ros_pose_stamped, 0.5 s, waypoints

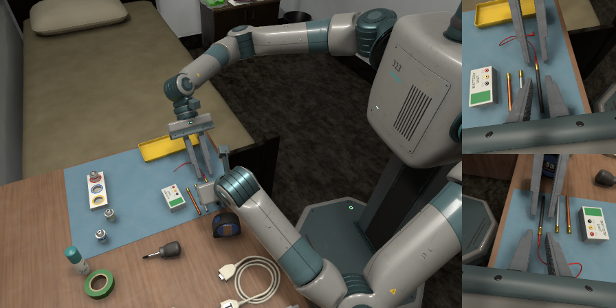R 614 -117 20, -11 67 -73, 99 16 0, 25. L 604 -54 20, 10 -65 -75, -99 -16 0, 24. Camera 697 513 733, -18 -68 -71, -97 25 0
right_pose: {position: {x: 0.6144, y: -0.1175, z: 0.0197}, orientation: {x: -0.603, y: -0.708, z: -0.237, w: 0.280}}
right_gripper: {position: 0.0246}
left_pose: {position: {x: 0.6042, y: -0.0536, z: 0.0201}, orientation: {x: 0.713, y: -0.607, z: 0.267, w: 0.227}}
left_gripper: {position: 0.0240}

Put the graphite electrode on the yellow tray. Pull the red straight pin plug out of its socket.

right_pose: {position: {x: 0.6146, y: -0.1176, z: 0.0185}, orientation: {x: -0.603, y: -0.709, z: -0.237, w: 0.279}}
left_pose: {position: {x: 0.6044, y: -0.0536, z: 0.0186}, orientation: {x: 0.713, y: -0.607, z: 0.267, w: 0.227}}
left_gripper: {position: 0.0058}
